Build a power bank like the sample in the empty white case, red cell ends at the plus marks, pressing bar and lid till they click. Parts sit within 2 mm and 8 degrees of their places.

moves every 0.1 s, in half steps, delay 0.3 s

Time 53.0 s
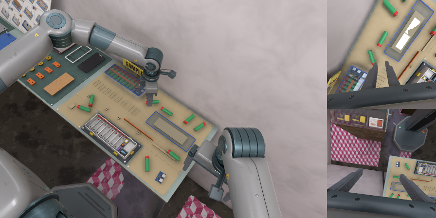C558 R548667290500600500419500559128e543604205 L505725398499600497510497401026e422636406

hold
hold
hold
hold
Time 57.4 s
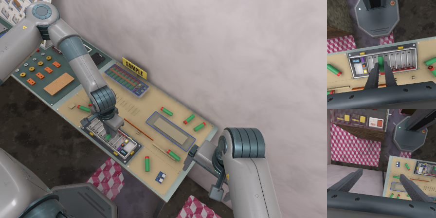C558 R548667290500600500419500559128e543604205 L465729354500600500420500560017e410635413

L499510499501500499510
L499502499501500499505
L497500500
hold
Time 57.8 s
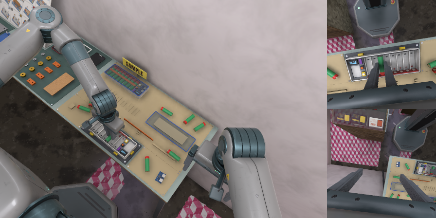C558 R548667290500600500419500559128e543604205 L465734355499600500420500560017e411639413

hold
hold
hold
L496476501
L490456510
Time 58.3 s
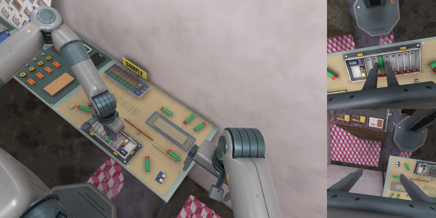C558 R548667290500600500419500559128e543604205 L465735355500600500420500560022e411639413

L471450539
L449458571500496500500
L432474600500480500500e381480546
L422484615499458499503e366486545
L418492620499432501500
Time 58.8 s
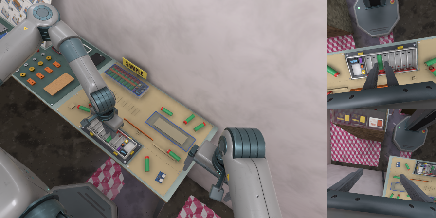C558 R548667290500600500419500559128e543604205 L464730356500600501420500560022e408636414

L418496620499416501504
L418500620500420500500
L419504618501434501500e371506518
L425510607501460501500e387508511
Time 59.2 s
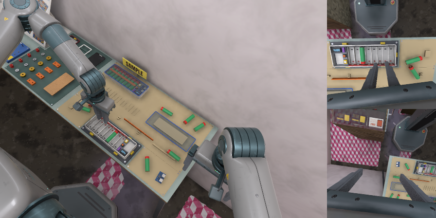C558 R547667290500600500419500559128e543604205 L453727373501600500410501544025e388633422

L435516592e409514506
L452528568500492500500e439520503
L466534546
L481528526
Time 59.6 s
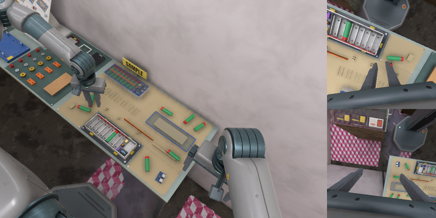C558 R548667290500600500419500559128e543604205 L441728392500600500400500507027e366634425

hold
hold
hold
hold
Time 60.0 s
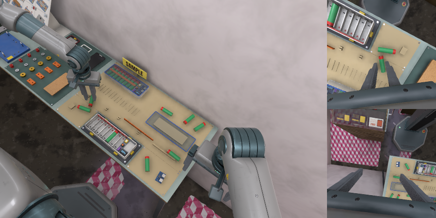C558 R548667290500600500419500559128e543604205 L434732401500600499400500503027e357637426

L499510499
L499520499500498500500
L499526499
L499524499
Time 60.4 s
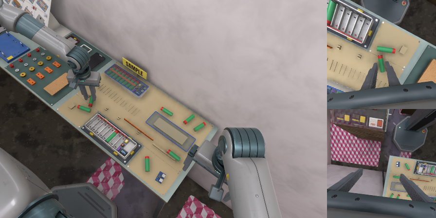C558 R548667290500600500419500559128e543604205 L434733402500600500400500503027e357638426

hold
L499508499501500499482
hold
hold
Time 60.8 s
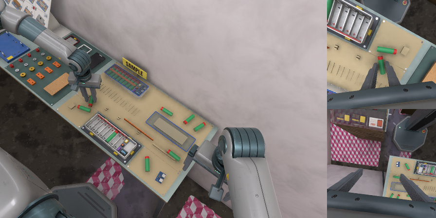C558 R548667290500600500419500559128e543604205 L434737402500600499400500503027e358640426

hold
L499496499
L499476496500494500500
L502452490500482500500
L506440478500452500500
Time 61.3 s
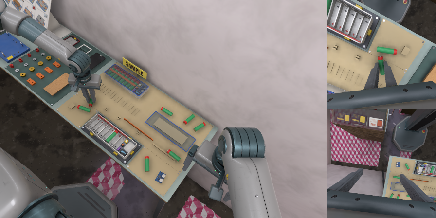C558 R548667290500600500419500559128e543604205 L434738402500600500400500503017e358641426

L512442464500424500500e523462495
L515456452500402500500
L518470450500392500500
L518484447499388501500
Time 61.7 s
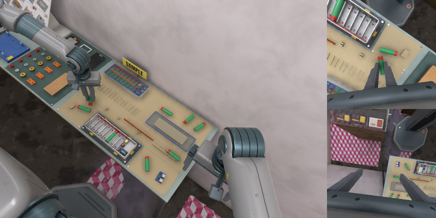C558 R547667290500600500419500559128e543604205 L435731400501600500401501488017e358638426

L517490445500388500500e547492497
L517496445499386499500e544492497
L517496445499386499500
L517498445499386499500
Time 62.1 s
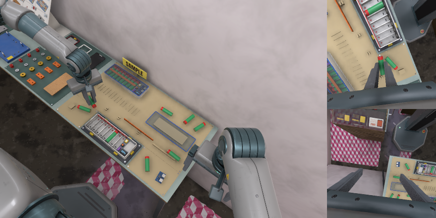C558 R548667290500600500419500559128e543604205 L438727392500600500424500435017e363634425

L518498447499386499500
L518500447500386500500e554498493
L518500447500386500500e555496492
L517502445500386500500e557498490
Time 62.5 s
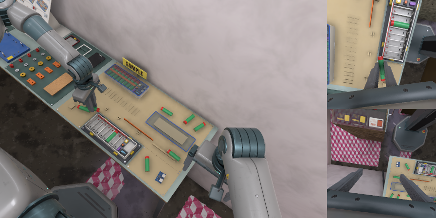C558 R548667290500600500419500559128e543604205 L441726383500600500477500403017e371633425

L517504445499388499500e551502490
L517510448499392499500
L514514454499404499500
L509512469500432500500
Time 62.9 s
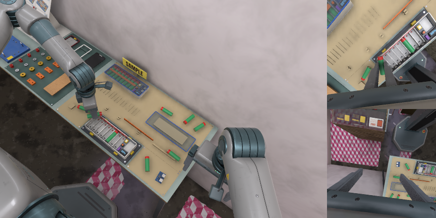C558 R548667290500600500419500559128e543604205 L445727375500600500539500408017e379632423

L505506482500462500500
hold
hold
hold
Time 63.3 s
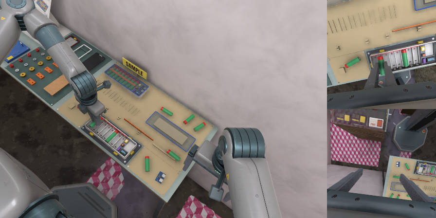C558 R548667290500600500419500559128e543604205 L447729368500600500577500437017e387634422

hold
L497514500
L496528501
L496536501500498500500
L497530500
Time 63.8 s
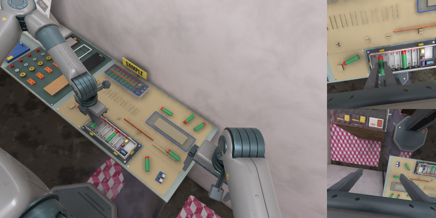C558 R548667290500600500419500559128e543604205 L447729367500600500580500440017e388634422

L497520500
L497510500500500500510
L497502500500500500505
hold
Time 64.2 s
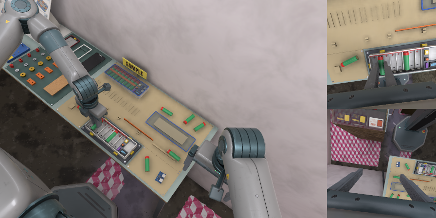C558 R548667290500600500419500559128e543604205 L447734368500600500580500440017e388638422

hold
hold
hold
hold
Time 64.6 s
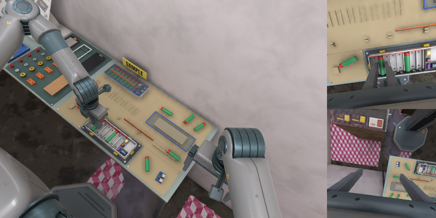C558 R548667290500600500419500559128e543604205 L447735368500600500580500441022e388639422

L497476500501502499500e499478499
L493454504501510499500
L478442521500536500500
L461448540500568500503
L446464557500592500500
L440480565500604500505e402488513
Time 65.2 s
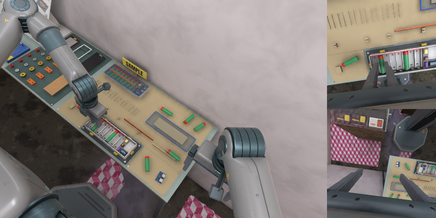C558 R548667290500600500419500559128e543603205 L447731368500600500579500438022e388636422

L437492568500610500500e404496509
L439500566500612500500e406502506
L440512565500608500500e411512505
L445524561501600501500
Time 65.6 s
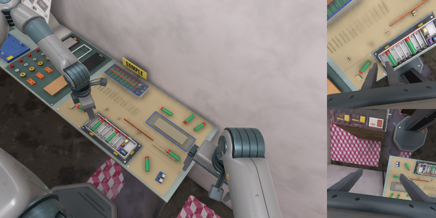C558 R547667290500600500419500559128e543603205 L439725377500600500541500409027e375632424

L456536547501576501500
L470544529500550500500
L484534515500528500500
hold
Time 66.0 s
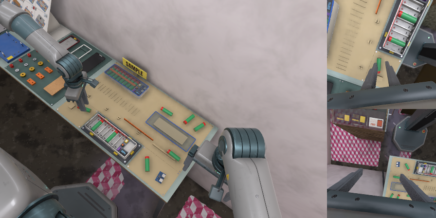C558 R547667290500600500419500559128e543604205 L429729388500600500479500402027e358634425

hold
hold
hold
hold
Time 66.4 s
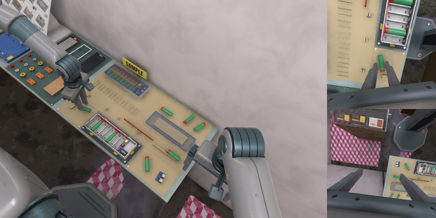C558 R548667290500600500419500559128e543604205 L428733390500600500467500406027e356637426

L497510500
L497520500
L497526500
L499526499
hold
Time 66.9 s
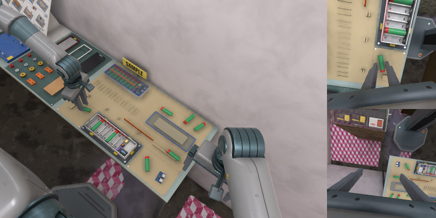C558 R548667290500600500419500559128e543604205 L428734390500600500467500406027e356638426

L499508499500500500483
hold
hold
hold
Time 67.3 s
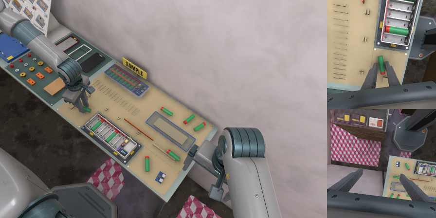C558 R548667290500600500419500559128e543604205 L428738390500600500467500406017e357641426

L497496500
L500476497500506500500
L506452492501516499500e507464496
L520436475501544499500
L538438459500574500500
L550454445500598500500
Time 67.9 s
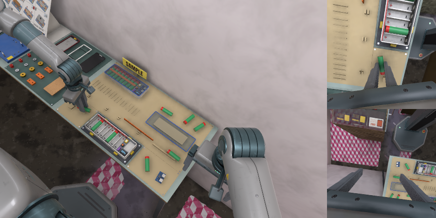C558 R548667290500600500419500559128e543604205 L428737390500600500466500406017e357640426

L558470439500612500500e592474490
L560486438500616500500
L560492435500618500500
L560496435500618500500
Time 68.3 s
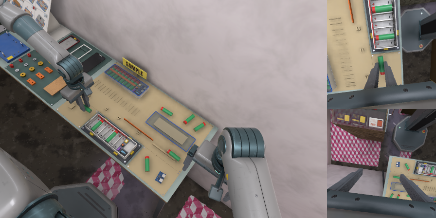C558 R547667290500600500419500559128e543604205 L434727384500600500432500427017e367633425

L560498435500618500500e600500480
L558502436500618500500e595502478
L557504438499614499500e590504475
L551512443499602499500e578508478
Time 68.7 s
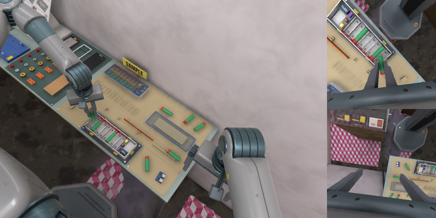C558 R548667290500600500419500559128e543604205 L444726374500600500401500484017e383631422

L541516453499586499500e570516478
L526514470500558500500
hold
hold
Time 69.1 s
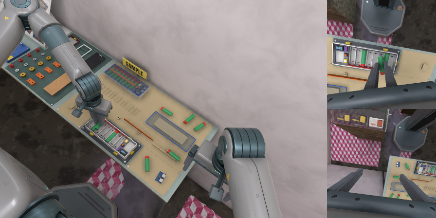C558 R548667290500600500419500559128e543604205 L453727364500600500410500543017e396632419

hold
L499498499
hold
hold
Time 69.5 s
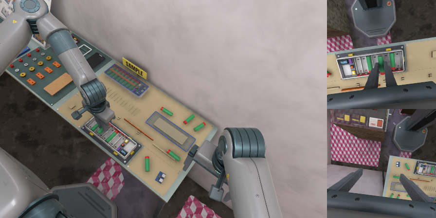C558 R548667290500600500419500559128e543603205 L456729361500600500420500559017e399633418

hold
L497514500
L497528500
L499536499
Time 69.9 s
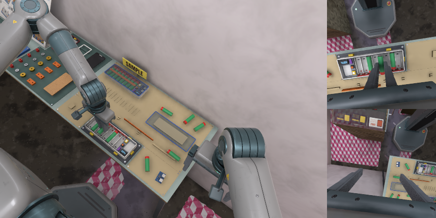C558 R548667290500600500419500559128e543603205 L456729361500600500420500560017e400633418

L499530499
L499520499
L496510498500500500510
L497502500500500500505
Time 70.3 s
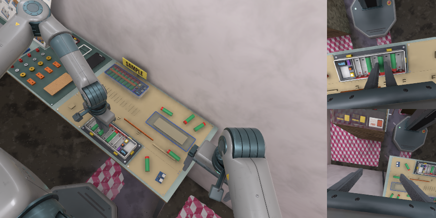C558 R548667290500600500419500559128e543603205 L456733361500600500420500560017e400636418

hold
hold
hold
hold
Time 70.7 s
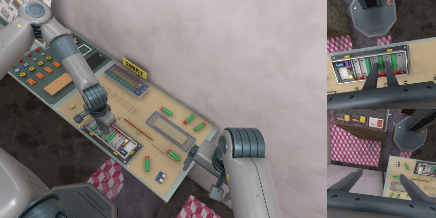C558 R548667290500600500419500559128e543603205 L456735361500600500420500560022e401638418

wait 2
R499498496500502500500
R500500494500506500500
R502502490501508501500
R503504489503510500500e495506489
R505506485503512500500e493506484
R506506483503516500500e492506483
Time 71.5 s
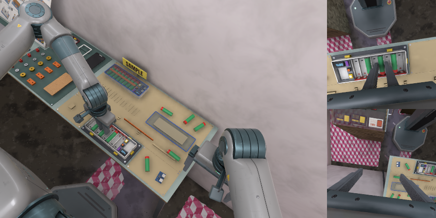C558 R548667290500600500420500561128e543604205 L456735361500600500420500560022e401638418

R506508480503518503500e495510480
R506512480503520503500e495512477
R506514478504522504500e494516473
R508518476504524504500e494518473
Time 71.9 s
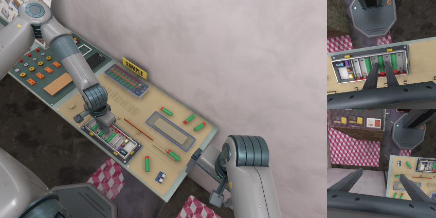C558 R549668287499600502425498566128e542605202 L456735361500600500420500560022e401638418

R508518476504526504500e494522470
R506522475504526504500e494524470
R505524476506528506500e494528470
R503528477506528506500e494532467
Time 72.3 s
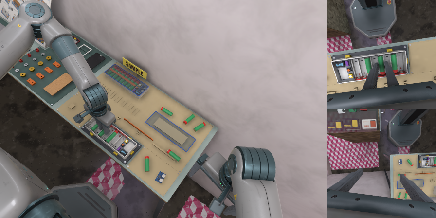C558 R551671284497600504434495575128e541608197 L456735361500600500420500560022e401638418

R502530479507530507500e494534470
R501534480505530509500e497540470
R499536484507532510500e496540473
R496540487505532511500e499544476
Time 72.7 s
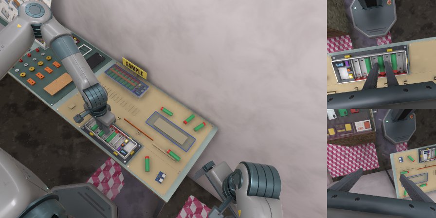C558 R552676280495600508447490584128e540613192 L456735361500600500420500560022e401638418

R495542491507532513500e501548477
R492544494505532514500e503552480
R489546500505530514500e505554482
R484548504505530514500e507556490
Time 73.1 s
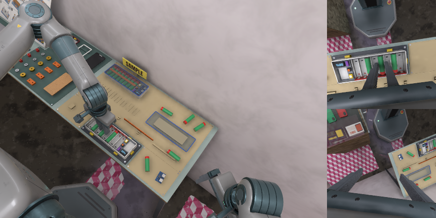C558 R552682278490599513463484592128e539620187 L456735361500600500420500560022e401638418

R483548511505528514500e510560493
R480548516504528516500e513562496
R477548519504526516500e515562505
R474546525502526517500e517562506
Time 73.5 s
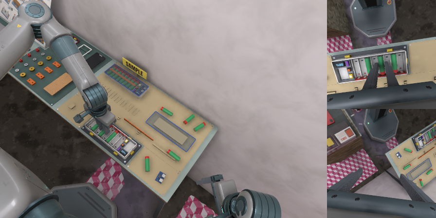C558 R551691278485597519483478596128e539630183 L456735361500600500420500560022e401638418

R472544529502524517500e519558515
R471542533501522516500e522554520
R468542536501522516500e523554522
R466540540498520516500
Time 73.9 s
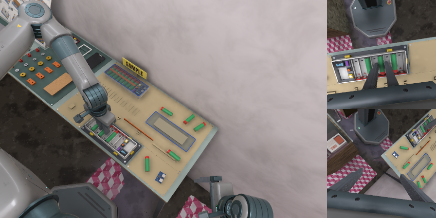C558 R548698281479595523497476597128e541637183 L456735361500600500420500560022e401638418

R465536542498518516500
R464534543497518514500
R464530543497516514500
R462528541495516513500
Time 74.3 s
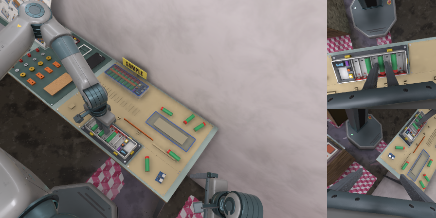C558 R543705287474593526511476596128e544645186 L456735361500600500420500560022e401638418

R464524540496514510500e525530537
R465522539494514508500
R465520539494514508500e526524542
R468518536493512507500e523500542 Le500502497
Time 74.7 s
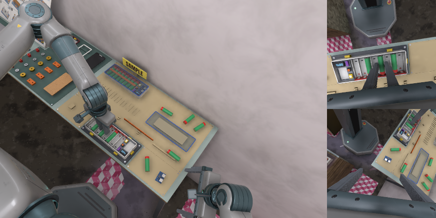C558 R538710294469591527522480595128e548650191 L456735361500600500420500560022e401638418

R468516533493512507500e523492542
R471514530491512505500e522484543 Le501502499
R471514530490512504500e523484544 Le503502497
R474512528489512503500e523486544
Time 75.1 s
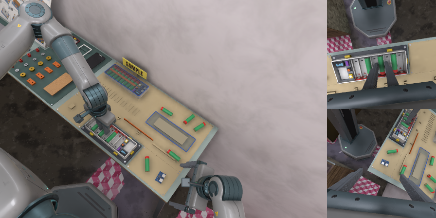C558 R533713300467591526529484594128e551654197 L456735361499600500420500560022e401638418

R477510522490512501500e520482542 Le501500499
R481508518490510501500e513484537
R484506515492510500500e512482533
R487506512492510500500e511482531
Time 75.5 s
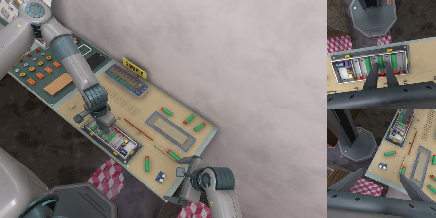C558 R529716305466591523536490593128e554652203 L456735361499600500420500560022e401638418

R487504510493510498500e509480530
R490504507492508497500e509478527
R491502505492508497500e509482524
R494502506493508498500e507478521
